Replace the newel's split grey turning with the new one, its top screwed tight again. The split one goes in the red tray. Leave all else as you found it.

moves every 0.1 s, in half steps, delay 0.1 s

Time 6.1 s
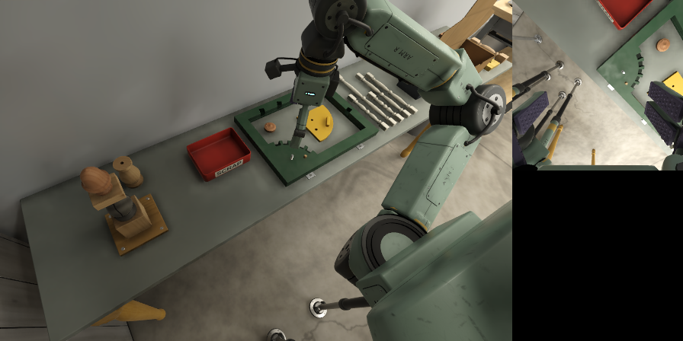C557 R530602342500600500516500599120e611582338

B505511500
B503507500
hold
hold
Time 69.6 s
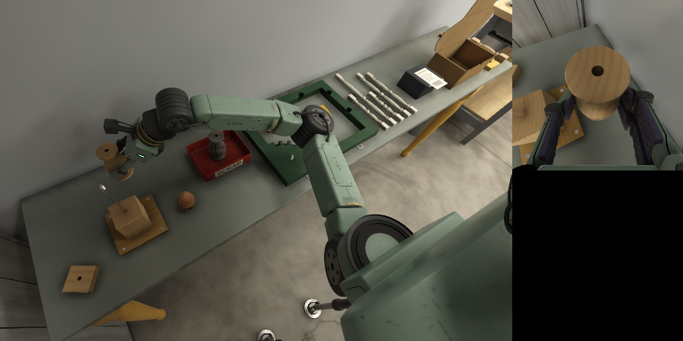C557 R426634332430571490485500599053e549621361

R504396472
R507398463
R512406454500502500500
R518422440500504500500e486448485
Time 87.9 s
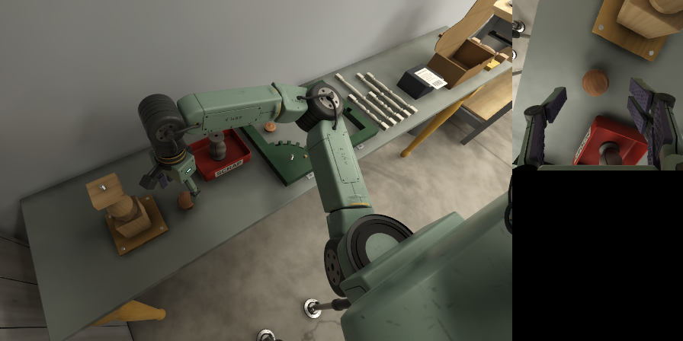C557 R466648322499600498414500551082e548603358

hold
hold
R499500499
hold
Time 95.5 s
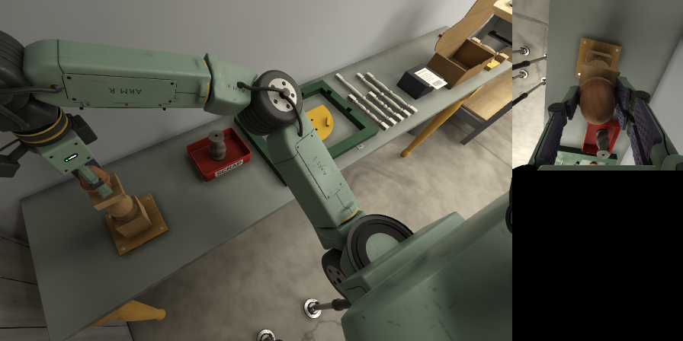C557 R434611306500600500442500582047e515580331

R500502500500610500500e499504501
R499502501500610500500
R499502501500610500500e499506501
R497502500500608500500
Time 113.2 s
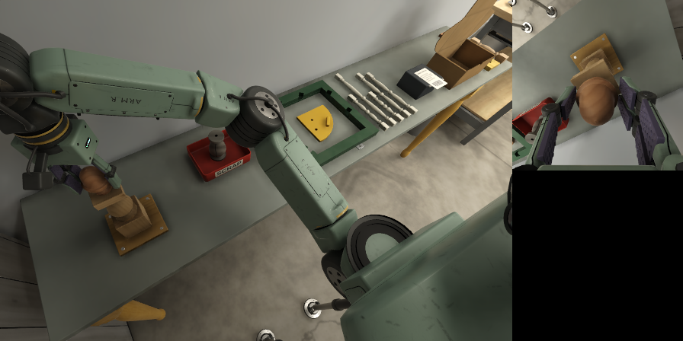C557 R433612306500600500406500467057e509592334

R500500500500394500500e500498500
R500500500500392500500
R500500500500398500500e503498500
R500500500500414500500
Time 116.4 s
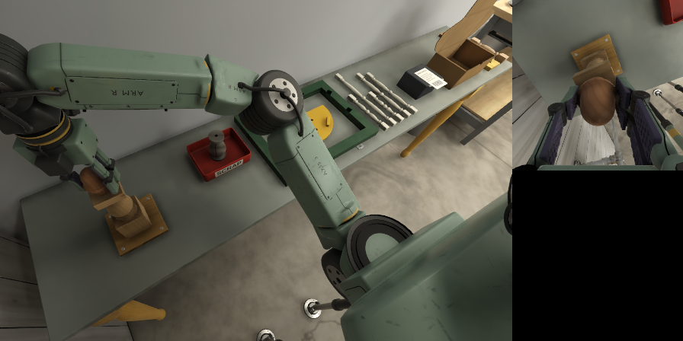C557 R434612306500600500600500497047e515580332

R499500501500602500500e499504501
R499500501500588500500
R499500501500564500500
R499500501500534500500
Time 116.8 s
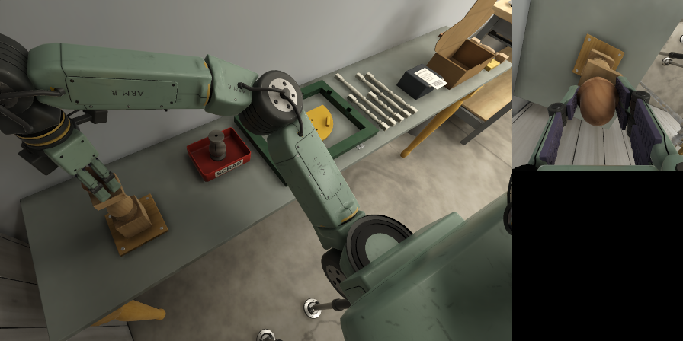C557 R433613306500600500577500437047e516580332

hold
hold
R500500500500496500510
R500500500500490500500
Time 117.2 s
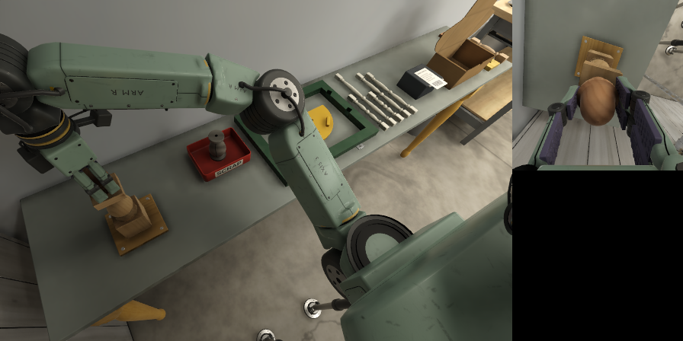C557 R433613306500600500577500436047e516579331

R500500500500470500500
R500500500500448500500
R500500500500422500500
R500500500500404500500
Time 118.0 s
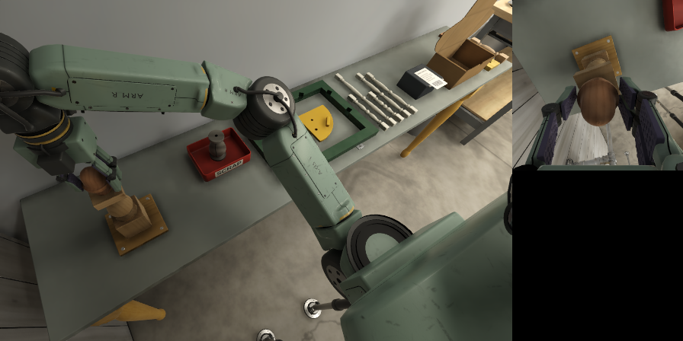C557 R433612306500600499586500552057e512586334

R500500500500392500500
R500500500500396500500
R500500500500394500500
R500502500501394501500e496506501
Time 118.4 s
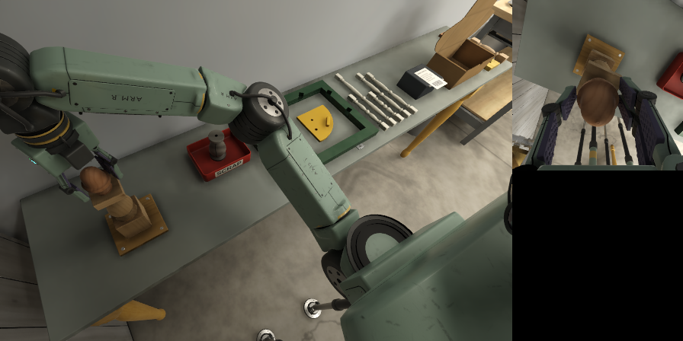C557 R433613306500600500533500594057e510590334

R500500500500394500500e501496499
R500500500500394500500
R500500500500394500500
R500500500500394500500e501494499
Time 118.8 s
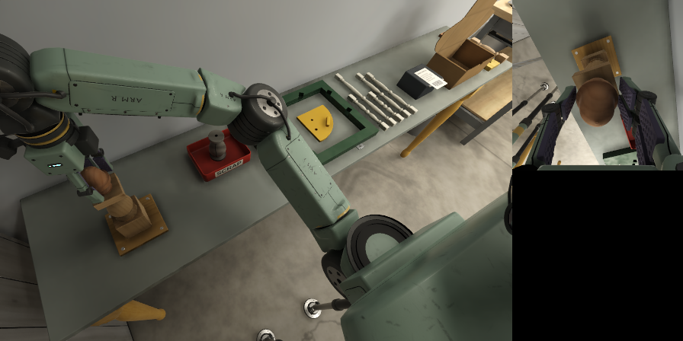C557 R433613306500600500458500591057e510591334

R500500500500392500500
R500498500500394500500
R500500500500394500500e500500500
R500500500500392500500e506492500
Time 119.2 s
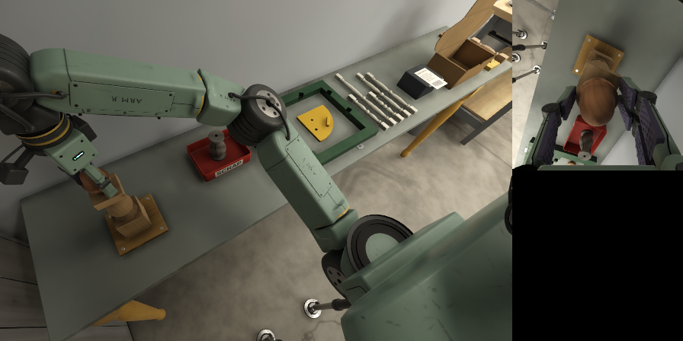C557 R433613306500600500403500524057e510590334

R500500500500396500500
R500500500500394500500
R500502500500392500500e506494500
R500500500500392500500
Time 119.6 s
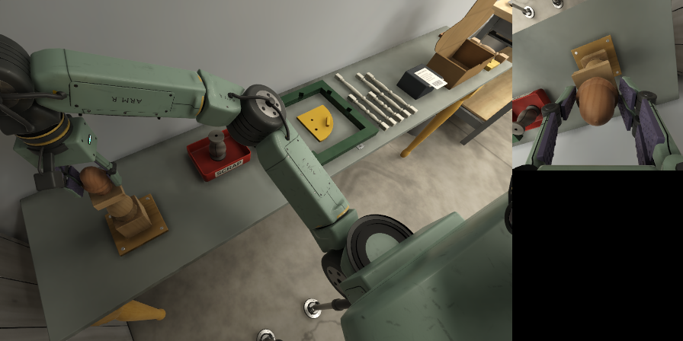C557 R433613306500600500409500458057e510590334

R500498500500394500500
R500500500500398500500e497504500
R500502500500416500500e506490500
R500500500500438500481
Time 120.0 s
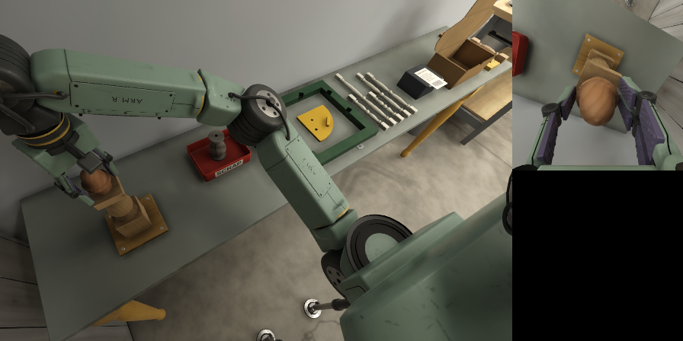C557 R433613306500600500460500409057e510590334

R500498500500468500500
R500500500500498500500
R500500500500528500500
R500500500500552500500
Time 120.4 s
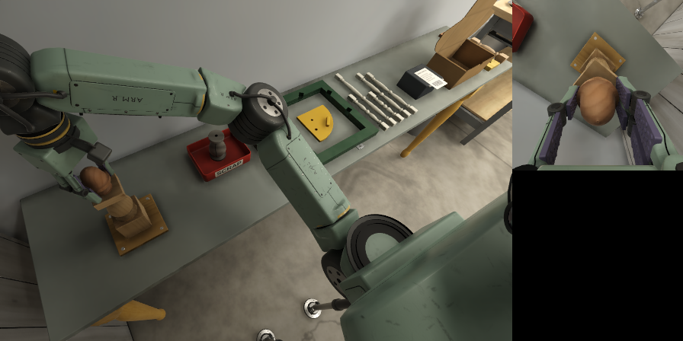C557 R433613306500600500465500406048e511589334

R500500500500576500500
R500500500500594500500
R500500500500600500500
R500500500500604500500
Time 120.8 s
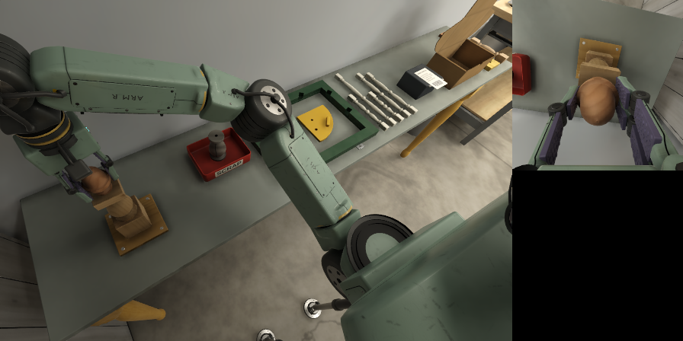C557 R434613306500600500411500454047e512586334

R500500500500604500500
R499500499500606500500
R499500499500604500500
R499500499500604500500
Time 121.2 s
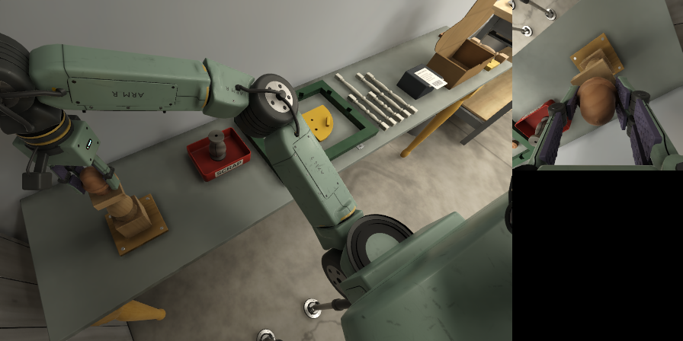C557 R434613306500600500402500520047e514582333

R499500499500602500500e503492494
R499500499500604500500
R499500499500604500500e502494496
R497500500500604500500e496504501
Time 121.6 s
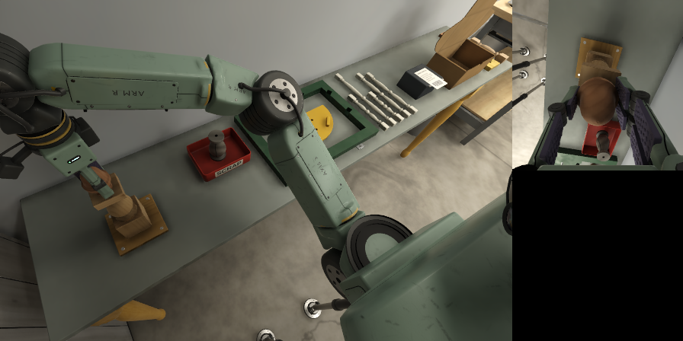C557 R434613306500600500442500581047e516580332

R497500500500606500500
R497500500500606500500e497500500
R497500500500604500500e497502500
R497500500500604500500e499500499
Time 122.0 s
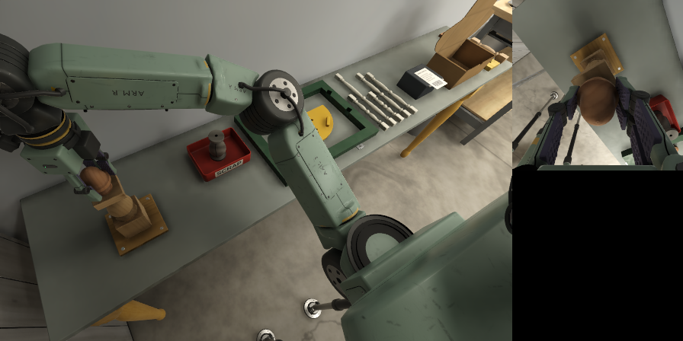C557 R434613306500600500515500599047e515580332

R497500500500604500500e497504500
R497500500500604500500
R499500501500604500500e497502500
R499500501500604500500e497504500
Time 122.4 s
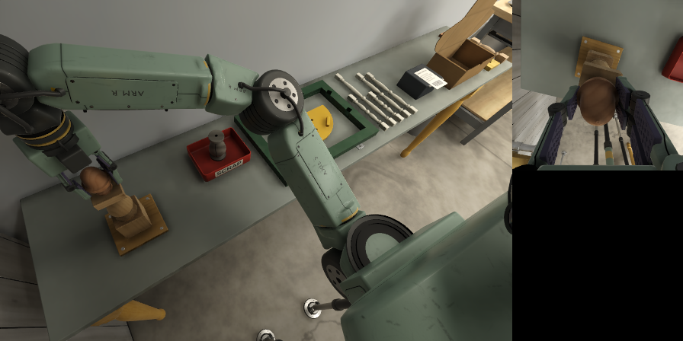C557 R434613306500600500579500562047e515580332

R499500501500604500500e499500499
R499500501500604500500e496504501
R499502501500594500500
R499502501500584500500
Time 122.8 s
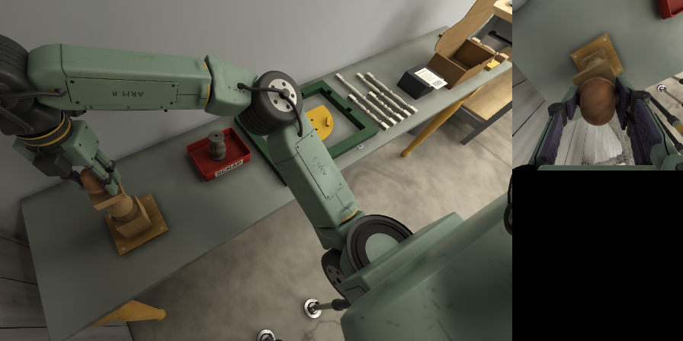C557 R434613306500600500600500493047e515581332

R499502501500572500500e499504501
R499502501500558500500e494514505
R499502501500548500500
R499502501500540500500
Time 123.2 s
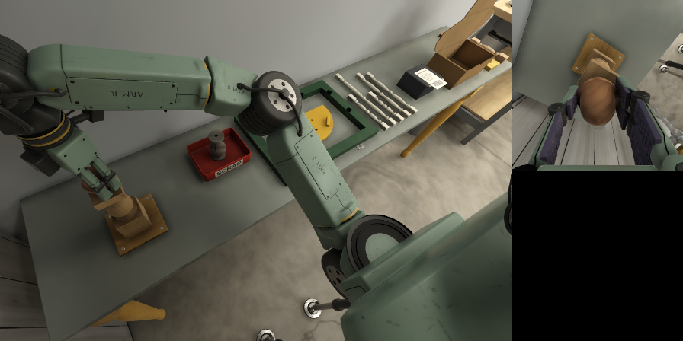C557 R433613306500600500587500451047e515581332

R500502500500534500500
R499502499500526500500
R499502499500516500500
hold
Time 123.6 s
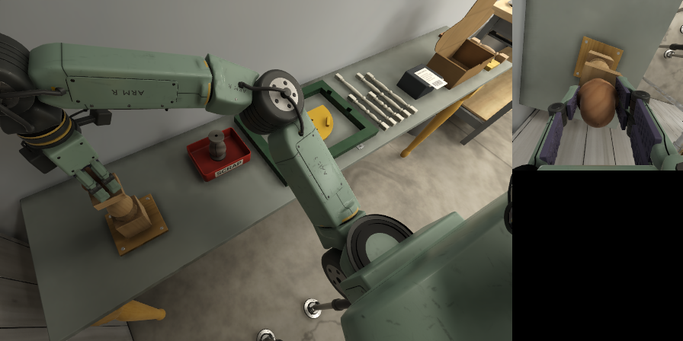C557 R434613306500600500578500437047e516580332

R500500500500496500500
R499500499500496500500
hold
R499500499
hold
R499500499500506500500
R499500499500518500500
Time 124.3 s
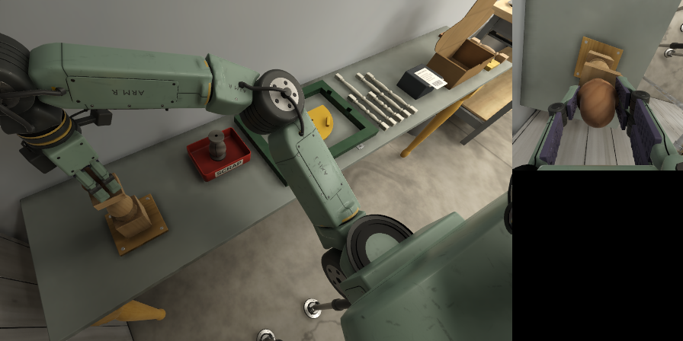C557 R434613306500600500578500437047e516580332

R499500499500524500500
R499500499500518500500
hold
hold
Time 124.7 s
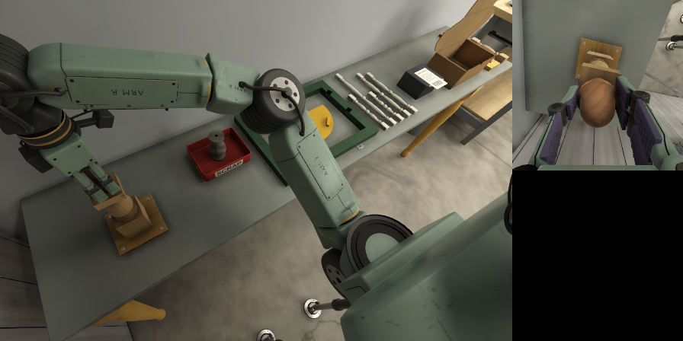C557 R434613306500600500572500431047e516579332

R500500500500506500535
hold
hold
hold
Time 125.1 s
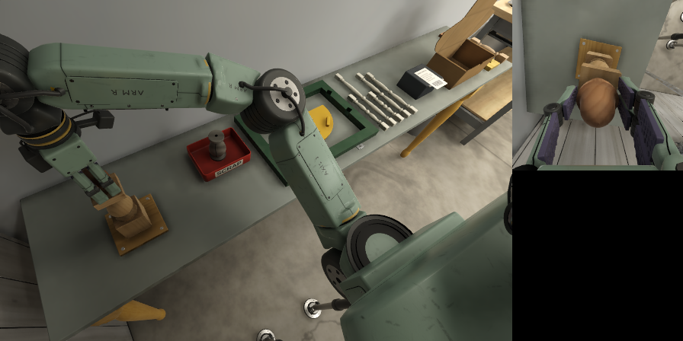C557 R434613306500600500570500429062e516579331

hold
hold
hold
hold
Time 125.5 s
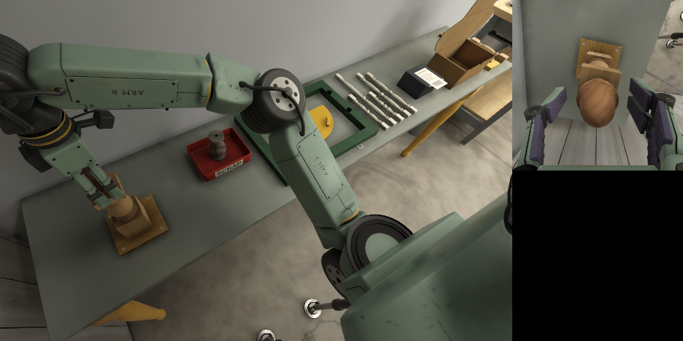C557 R434613306500600500570500429082e516579331

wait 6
R507492504501496499500
R517484512503490497500
R530486527506482495500
R541498541509472492500
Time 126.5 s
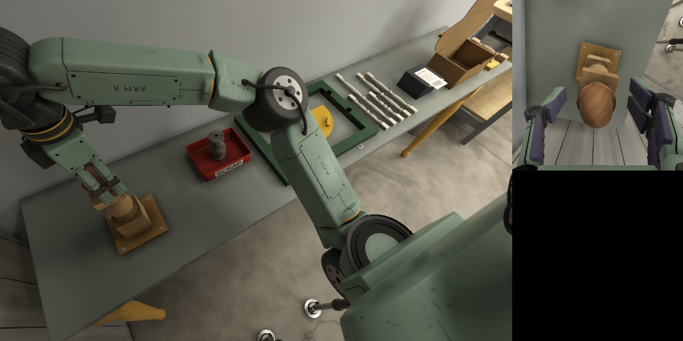C557 R437611309502600502575500434082e518578332

R550514560513462491500
R556528568517456489500
R557530567519454491500
R556528557522452491500
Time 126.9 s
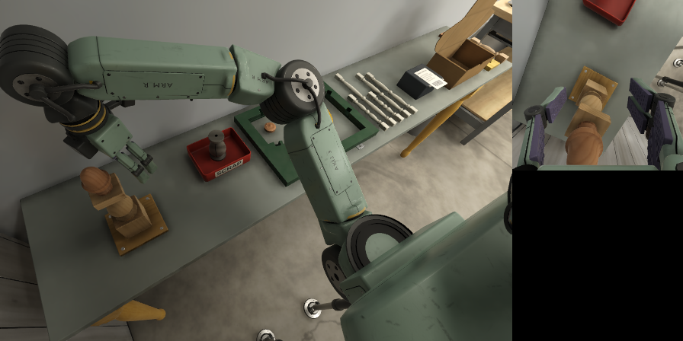C557 R449615322506599515592500460082e528578339

R550516536522450491500e547502524
R542502513521450494500e540498517
R536490491521450497500
R533480474523452498500
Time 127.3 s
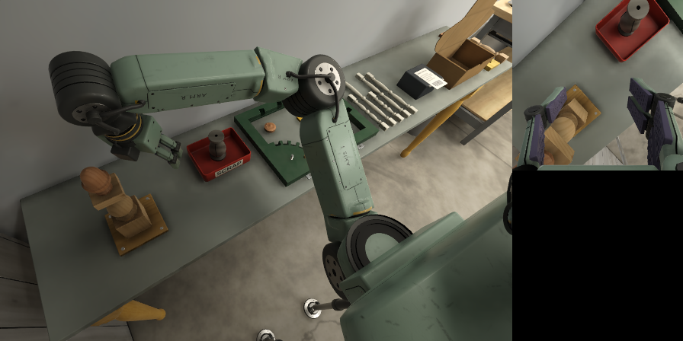C557 R458616326501595532600500496082e538577343

R528468457523452501500
R526462446521452502500e520484495
R522458439521452505500e511492498
R518458437520452506500e509494497
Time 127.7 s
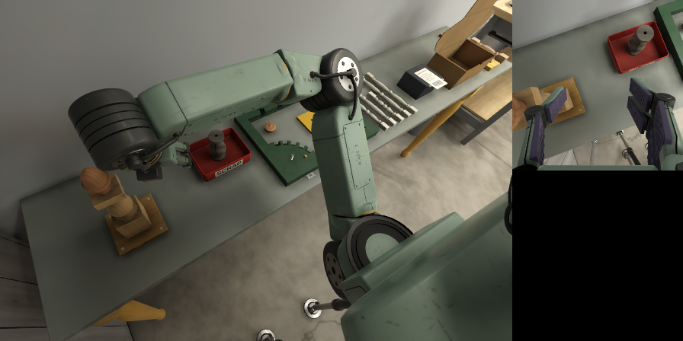C557 R464609315485588545595500532082e543574342

R515458437519452509500e509494497
R513460441518452511500
R507468452515454510500
R504474461512458510500
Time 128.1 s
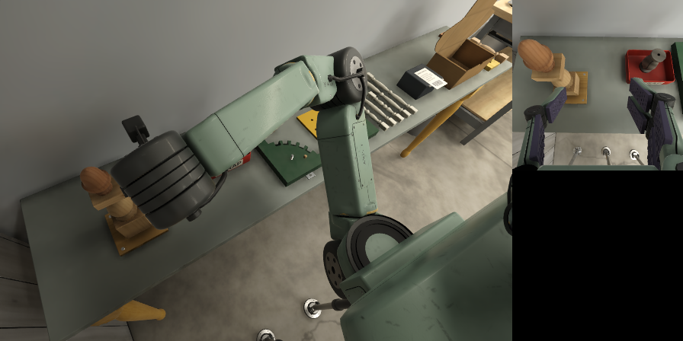C557 R466600303461579547577500563082e545573342

R500484473510468510500
R498490483507478507500
R499496493503490503500
hold
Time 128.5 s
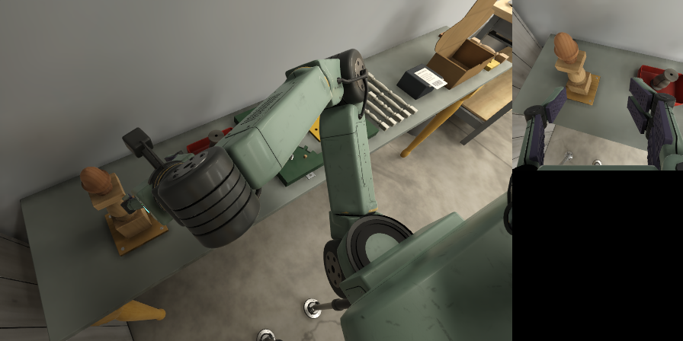C557 R466598298449574544565500576082e547575344

hold
hold
hold
hold
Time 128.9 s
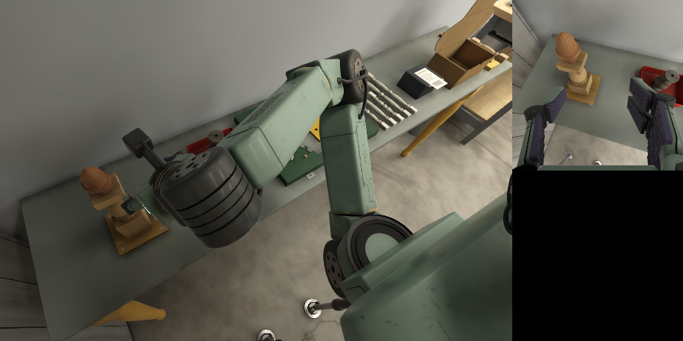C557 R466598298449574544565500576082e547575344

hold
hold
hold
hold
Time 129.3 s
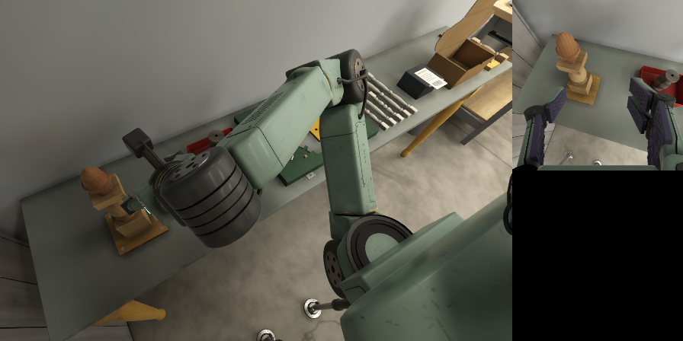C557 R466598298449574544565500576082e547575344

done
